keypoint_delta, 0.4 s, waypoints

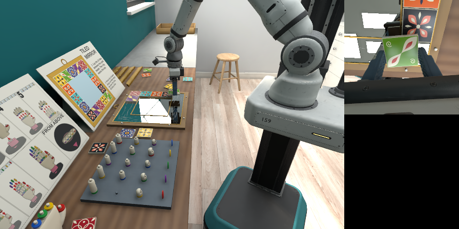R 2 445 941, 0 100 -1, -2 1 100, 55. Base. Camera 502, -1 53 85, 100 3 0

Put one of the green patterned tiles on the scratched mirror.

R522518523492501509510500492 B500500500
